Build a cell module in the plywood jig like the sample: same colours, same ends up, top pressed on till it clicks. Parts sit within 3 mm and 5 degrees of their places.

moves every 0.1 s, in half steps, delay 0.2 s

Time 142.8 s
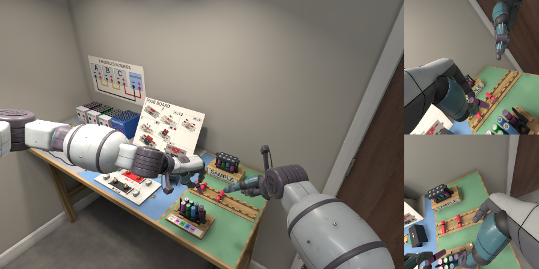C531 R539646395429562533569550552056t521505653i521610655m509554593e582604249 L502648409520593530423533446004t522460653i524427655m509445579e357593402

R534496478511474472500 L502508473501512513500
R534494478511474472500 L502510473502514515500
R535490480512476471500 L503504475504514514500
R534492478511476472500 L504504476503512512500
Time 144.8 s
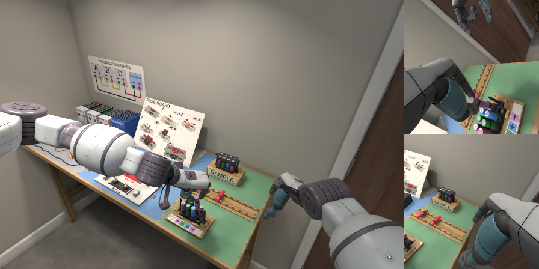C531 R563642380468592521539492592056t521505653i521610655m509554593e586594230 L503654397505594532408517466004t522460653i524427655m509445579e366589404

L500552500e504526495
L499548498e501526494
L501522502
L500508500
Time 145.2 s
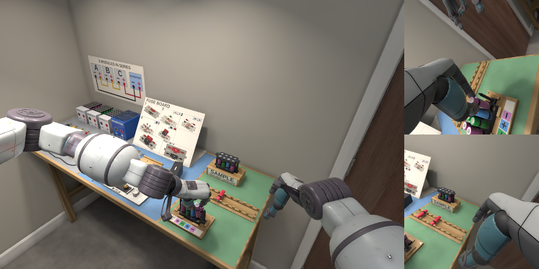C531 R563643380468592521539492592056t521505653i521610655m509554593e586594230 L504666396505594533407517466004t522460653i524427655m509445579e368595403

hold
hold
hold
hold
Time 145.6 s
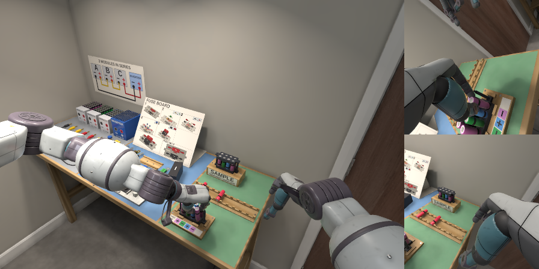C531 R563642380468592521539492592056t521505653i521610655m509554593e586594230 L504669396505594534408517466004t522460653i524427655m509445579e368597403

hold
L500502500
L501504502
L500508500
L500508500
L500508500
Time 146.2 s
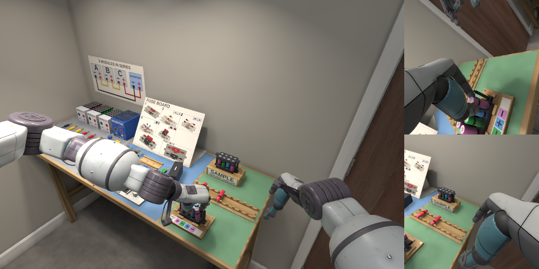C531 R563642380468592521539492592056t521505653i521610655m509554593e586594230 L504669397505594534408517466004t522460653i524427655m509445579e368597403

hold
L500502500
hold
hold
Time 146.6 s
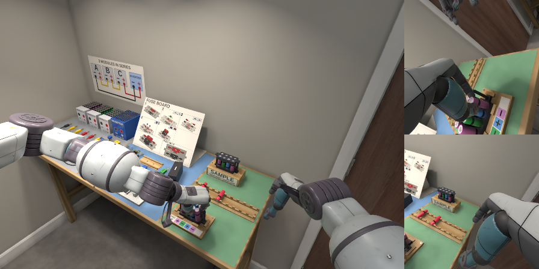C531 R563642380468592521539492592056t521505653i521610655m509554593e586594230 L504671396505594534408517466004t522460653i524427655m509445579e368598402

L500504500
L500506500
hold
hold
hold
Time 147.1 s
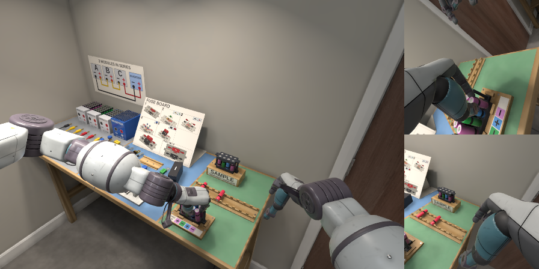C531 R563642380468592521539492592056t521505653i521610655m509554593e586594230 L504671396505594534408517466004t522460653i524427655m509445579e369598402

Lt501494499i501506498
Lt500501500i500501500
Li500499500
hold
Lt500500499i500499500
Li500498500
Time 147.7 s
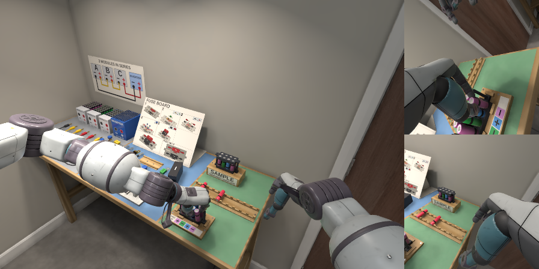C531 R563642380468592521539492592056t521505653i521610655m509554593e586594230 L504671396505594534408517466007t522462653i524426655m509445579e368598402

Lt500504500i499493500m500500501
Lt500508500i498488499m500502504
Li498486500m500501509
Lt500503500i498487500m500500506
Lt500499501i499490501m500500504
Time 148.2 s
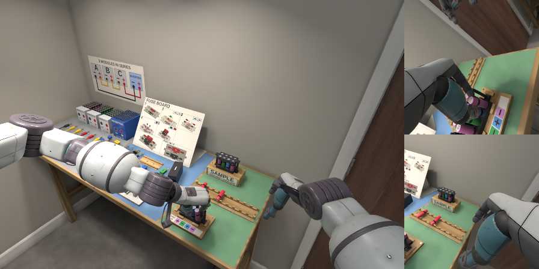C531 R563642380468592521539492592056t521505653i521610655m509554593e586594230 L504671396505594534408517466014t521468653i523422654m509446581e368598402

Lm500500503
Lt500498500m500500503
Li499497501m500500503
Li500498501m500500503
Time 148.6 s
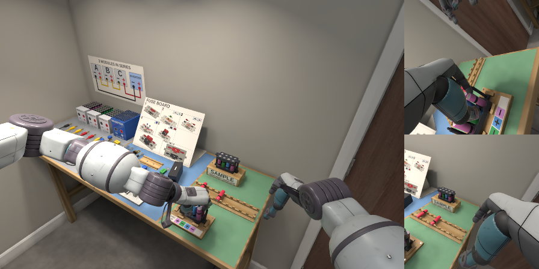C531 R563642380468592521539492592056t521505653i521610655m509554593e586594230 L504671396505594534408517466018t522468654i522413654m509446588e368598402

Li500500501m500500503
hold
Li500501500m500499502
hold
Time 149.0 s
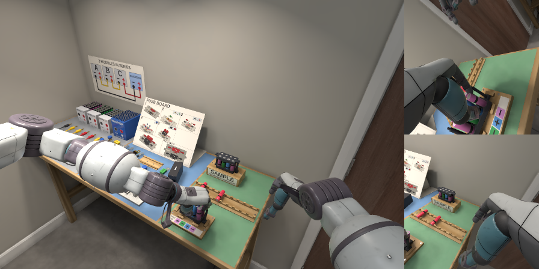C531 R563642380468592521539492592056t521505653i521610655m509554593e586594230 L504671396505594534408517466017t522467653i522414655m509446592e368598402

L499502498
L499500498i500499500
L500496500i500499501
L502494499
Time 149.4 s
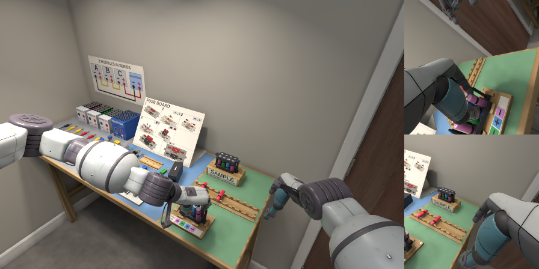C531 R563642380468592521539492592056t521505653i521610655m509554593e586594230 L504671396505594534408517466016t522467653i523416655m509446593e368598402

hold
hold
hold
L503488498t500503500i499494500
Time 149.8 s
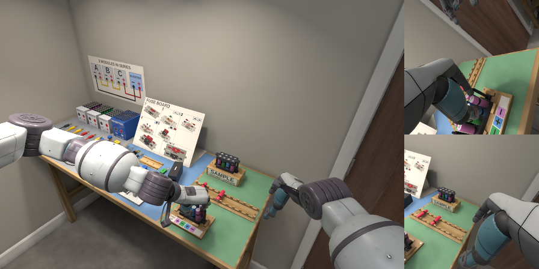C531 R563642380468592521539492592056t521505653i521610655m509554593e586594230 L503670396505594534408517466015t522467653i523418655m509445593e368598402

L503476498t500506500i499489500
L503464501t500509500i498485499
L500460500t500508500i499493499e497474507
L500464500t500505500i500498500e499474506
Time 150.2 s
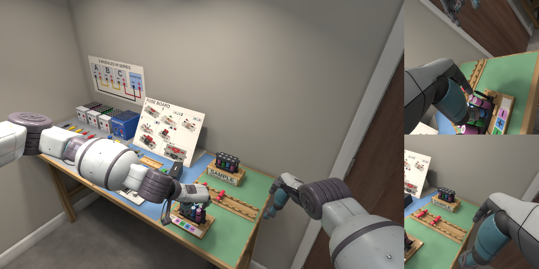C531 R563642380468592521539492592056t521505653i521610655m509554593e586594230 L504667396505594534408517466023t521471653i522410655m509445593e368597403

L500474500i500502500e500482504
R500502500 L500486500500500500500e499492503
hold
hold
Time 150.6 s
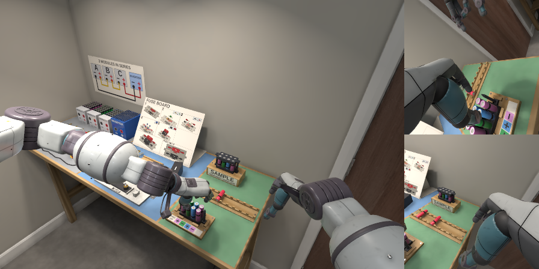C531 R563642380468592521539492592056t521505653i521610655m509554593e586594230 L504661396505594534408517466031t521477653i521406655m509445593e368592404

hold
hold
hold
hold
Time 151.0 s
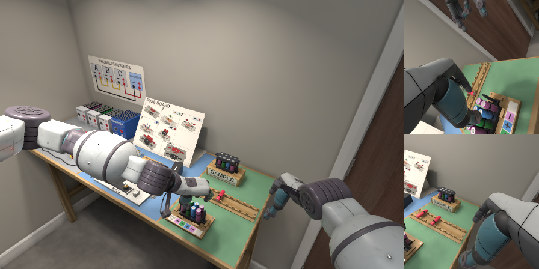C531 R563642380468592521539492592056t521505653i521610655m509554593e586594230 L504660396505594534408517466031t521477653i521406654m509445593e368592404

hold
L486500511500498500500t500504500i500496500
L468500525500494500500t500508500i500493500
L446500542498490501500i500493500e450488496
L432498553498486501500e439482494
L419498563499484503500e427480490
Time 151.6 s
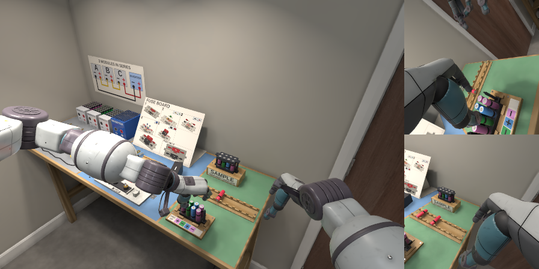C531 R564642380468592521539492592056t521505653i521610655m509554593e586594230 L501660399505594534408517464036t521480653i521403654m509445593e364592403

L414498567498484504500e425482486
L413500568498484504500e425482484
L413500568498482504500e427482483
L414498569499482503500e430482480
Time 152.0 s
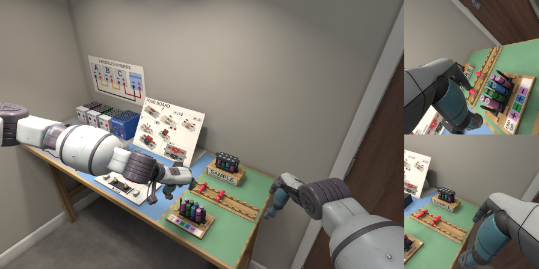C531 R563642380468592522539492592056t521505653i521610655m509554593e586594230 L485660411500594533412516455043t521485653i521399654m509445593e350589401

L414498569499484503500e435482480
L413498568498484504500e437482479
L413498568498482504500e441482478
Re500492500 L413498568498482504500e444484476
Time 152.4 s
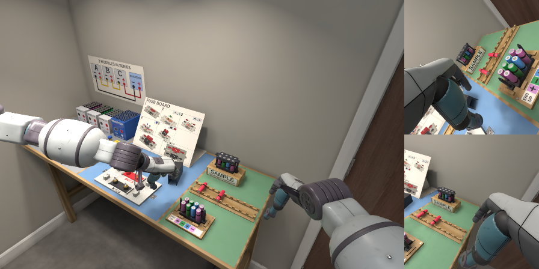C531 R563643380468592521539492592056t521505653i521610655m509554593e586594230 L465660426494595531418513444043t521485653i521399654m509445593e332584396

L413500568500484504500e449486476
L414498569499484503500e452484476
L413502568498482504500
L414498569499482503500
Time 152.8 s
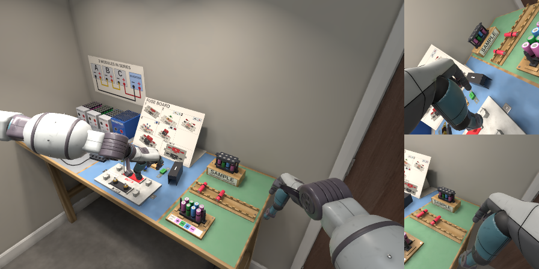C531 R563642380468592522539492592056t521505653i521610655m509554593e586593230 L449659439488595529425511435043t521485653i521399654m509445593e324581392

L414496569499484503500
L413498568499484503500e465486479
L413498568498484504500e472484482
L414498569498482504500e476488485
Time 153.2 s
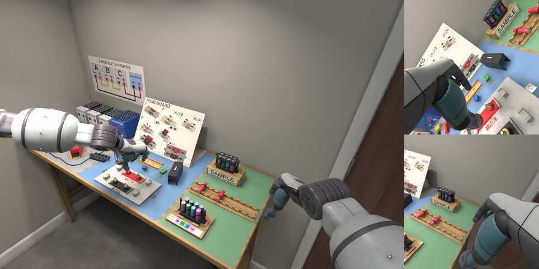C531 R563642380468592521539492592056t521505653i521610655m509554593e586593230 L428659454483595526434508426043t521485653i521399654m509445593e313579387

L414500569500482504500e479492485
L413502568500482504500
L411498569499484503500
L411498569499484503500
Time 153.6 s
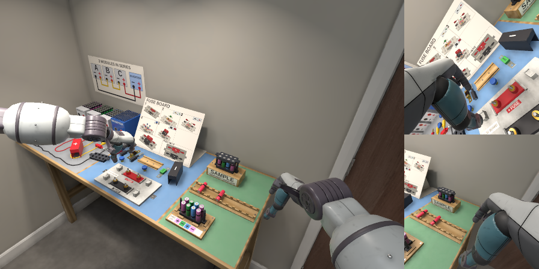C531 R563643380468592521539492592056t521505653i521610655m509554593e586593230 L412659466478595522442506419043t521485653i521399654m509445593e309577384

L413500568499484503500
L415498568499484503500e496492498
L414498569500482504500
L414500569500482504500
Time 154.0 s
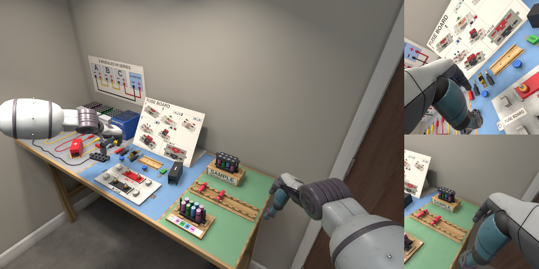C531 R563642380468592521539492592056t521505653i521610655m509554593e586593230 L394659480474595519452504412043t521485653i521399654m509445593e306576382

L416512566498484504500
L434534552499488503500
L456556535501492502500
L479562516e516514511
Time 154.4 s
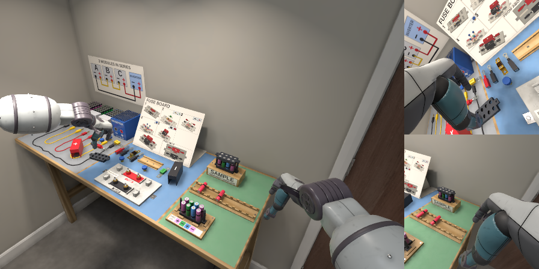C531 R563642380468592521539492592056t521505653i521610655m509554593e586593230 L374660496469594513464501407043t521485653i521399654m509445593e307577383

L494546506
L500520500
L501508497
hold
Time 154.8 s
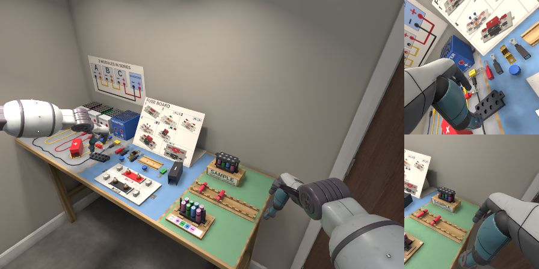C531 R563642381468592521539492592056t521505653i521610655m509554593e586593230 L370671499469594513466501406043t521485653i521399654m509445593e310579384

hold
L496518505t500497500i500502500
L491538508
L488558510t500493500i500506500m500500498
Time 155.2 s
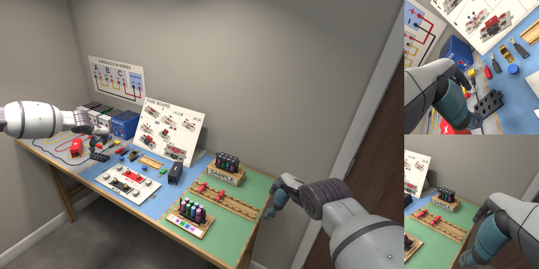C531 R563642380468592521539492592056t521505653i521610655m509554593e586593230 L370672499469594513466502406043t521485653i521399654m509445593e310579384

L488566510500498500500t500499500i500502500m500501500
L491558508t500496500i500504500m500500499
L497544502t500502500i500499500m500500501
L500520500t500501500
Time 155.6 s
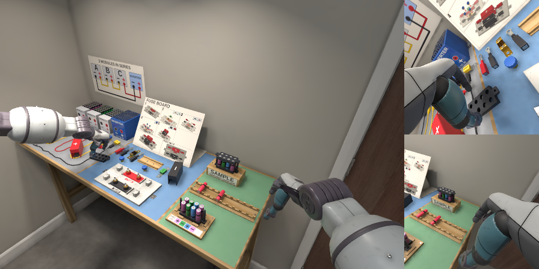C531 R563642380468592521539492592056t521505653i521610655m509554593e586593230 L368682501468594513467501406036t521480653i521403654m509446592e313583386

L499508498
hold
hold
hold
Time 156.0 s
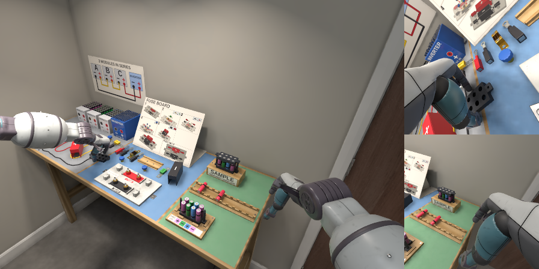C531 R563642380468592521539492592056t521505653i521610655m509554593e586593230 L367688501468594513467502406037t521481653i521403654m509446593e314586386

hold
L502502499
L502504499
L500504500
hold
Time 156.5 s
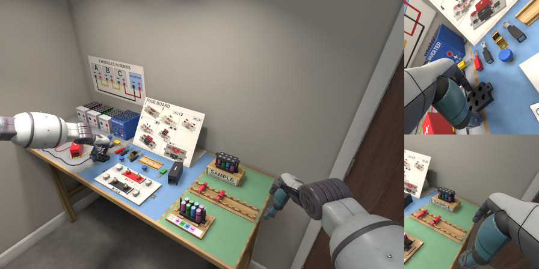C531 R563642380468592521539492592056t521505653i521610655m509554593e586593230 L367688501468594513467502406037t521481653i521402654m509446593e314586386

L500504500
hold
Lt501501500
Lt501499500i500501500
Lt501495500i500505500
hold
Li500505500
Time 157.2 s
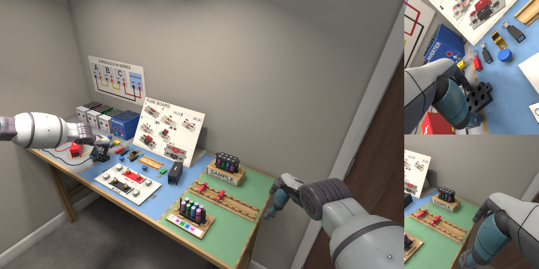C531 R563642380468592521539492592056t521505653i521610655m509554593e586593230 L368688501468594512467501406037t521481653i521403654m509446593e315586386

Lt501496500i501505500
Lt501496500
Lt501496500i501505500
Lt501496500
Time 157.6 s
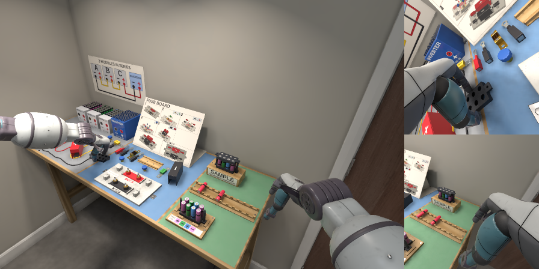C531 R563642380468592521539492592056t521505653i521610655m509554593e586593230 L367688501468594512467501406031t520478653i522409655m509446593e315586386

Lt501495500i500505500
Lt501497500i500503500
Lt502490498i501510498m500500497
Lt502484497i502516496m500501496
Lt502482497i502517496
Lt502481497i502517497m500500496
Lm500500496
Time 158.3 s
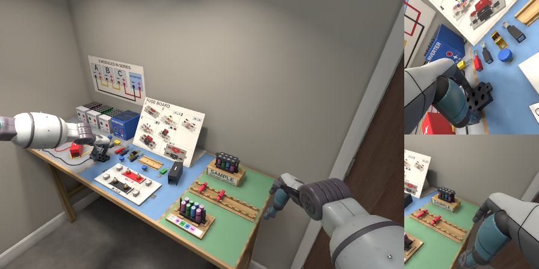C531 R563642380468592521539492592056t521505653i521610655m509554593e586593230 L367688501468594513467502406027t520476653i522411654m509446590e315586386

Lt502482497m500500496
Lm500500496
L500498500
L500486500m500500496
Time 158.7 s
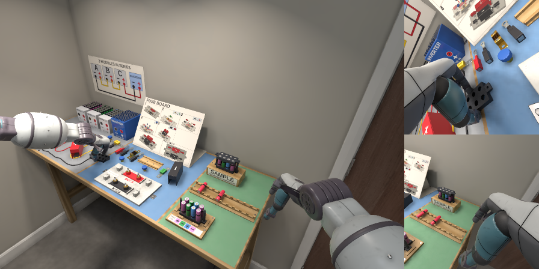C531 R563642380468592521539492592056t521505653i521610655m509554593e586593230 L368688501468594513467502406026t520475653i522412655m509446586e315586386

L499466503
L499436503m500499497
L500414500
L506398494
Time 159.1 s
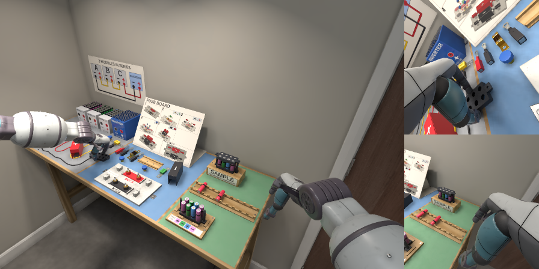C531 R563642381468592521539492592056t521505653i521610655m509554593e586593230 L368685501468594513467502406026t521475653i522412655m509446581e313585386

L517396486498502501500m500499499e475462487
L543414470e486468493
L567440452498502501500e493480497
L585470441498504501500e505492504
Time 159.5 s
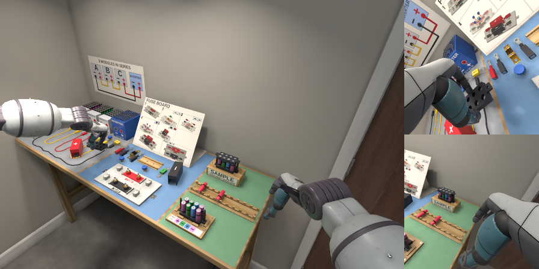C531 R563642380468592521539492592056t521505653i521610655m509554593e586593230 L370663499468594513466502406027t521475653i522412655m509444579e308577383

L593494434498504501500e514500510
L596500431500504500500
L593502431500504500500
L592502432498504501500
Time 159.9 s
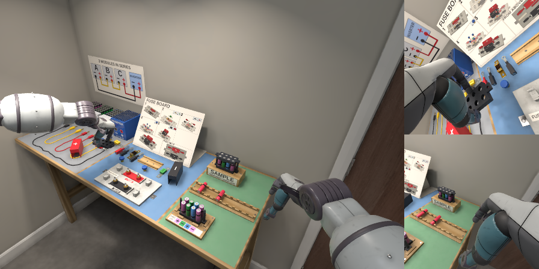C531 R563642380468592521539492592056t521505653i521610655m509554593e586593230 L387657487468594514464502407027t521475653i522412655m509444579e309576384

L594502432497504499500e533504522
L594500432497504499500e537502524
L594500432500504500500e539506525
L593502431500504500500e545510526
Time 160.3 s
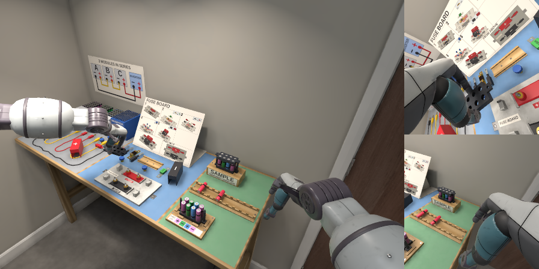C531 R563642380468592521539492592056t521505653i521610655m509554593e586593230 L404657475469594514462501408027t521475653i522412655m509444579e313577387

L594502432498504501500e551510527
L594500432498504501500e556510528
L594502432498504501500e559512529
L593502431500506500500e562512527
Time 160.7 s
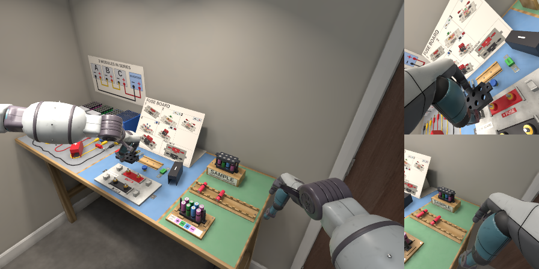C531 R563642380468592521539492592056t521505653i521610655m509554593e586593230 L423657461469594515459502409027t521475653i522412655m509444579e322579392

L594500432e567512526
L594498432500504500500e574512526
L593504431498504501500e578514526
L593502431498504501500e582514524
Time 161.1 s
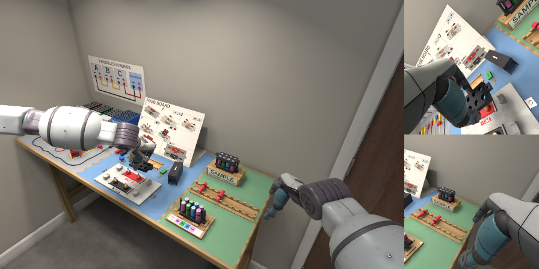C531 R563642380468592522539492592056t521505653i521610655m509554593e586593230 L442657447470594517456502410027t521475653i522412655m509444579e335581397

L594498432500504500500e584512520
L594500432498504501500e587514518
L593502431498506501500e591516516
L594500432e593514512
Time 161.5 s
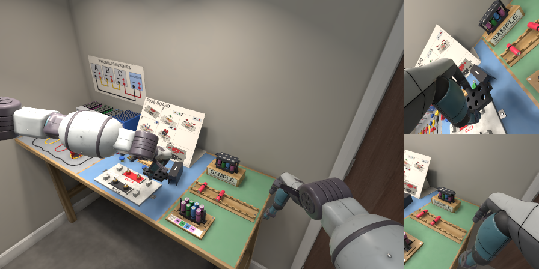C531 R563642380468592521539492592056t521505653i521610655m509554593e586593230 L462657433470594517454501411027t521475653i522412655m509444579e352584402

L593500434500504500500e595514508
L594498432500504500500e598512504
L592504432500504500500e597516500
L581518441502504499500e588520493
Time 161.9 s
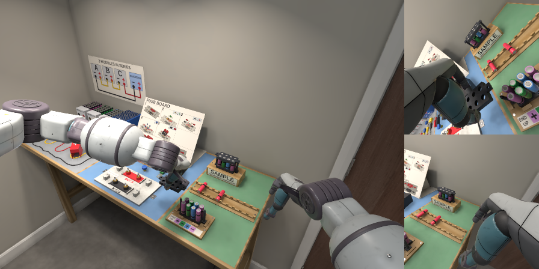C531 R563642380468592521539492592056t521505653i521610655m509554593e586593230 L481657419470594517451501413027t521475653i522412655m509444579e371587405

L565534454e572524490
L538544471499502498500
L516540488
L502524499
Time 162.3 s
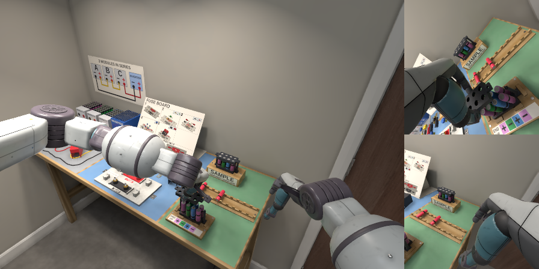C531 R564642380468592521539492592056t521505653i521610655m509554593e586593230 L499662405471594518449501414027t521475653i522412655m509444579e391593403

hold
hold
hold
L502502496
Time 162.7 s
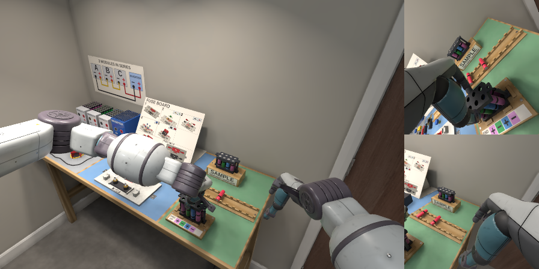C531 R563642380468592521539492592056t521505653i521610655m509554593e586593230 L500667405471594518449501414027t521475653i522412655m509444579e392594403

L502504496502500499500
hold
hold
hold
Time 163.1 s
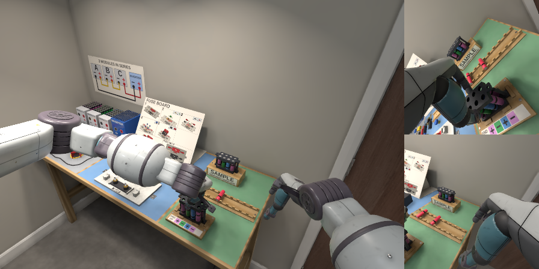C531 R563642380468592521539492592056t521505653i521610655m509554593e586593230 L500667404472594518448501414027t521475653i522412655m509444579e392595403

L501500502501498497500
hold
L500502500
L500504500
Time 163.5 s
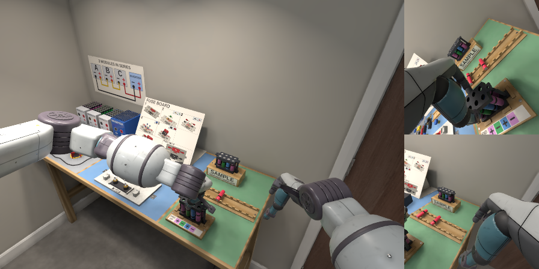C531 R563642380468592521539492592056t521505653i521610655m509554593e586593230 L500667404473594519449502414027t521475653i522412655m509444579e392595403

L500506500
L500508500
L500506500
L500506500
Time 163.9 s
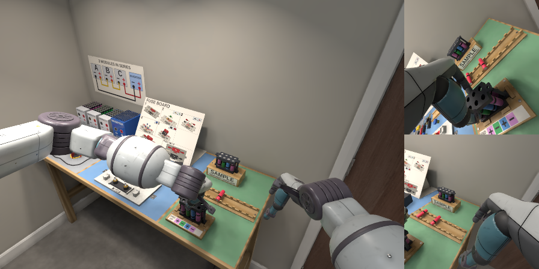C531 R563642380468592521539492592056t521505653i521610655m509554593e586593230 L500668404473594519449503414027t521475653i522412655m509444579e392596402

L502504499499500498500
L502506499
hold
hold
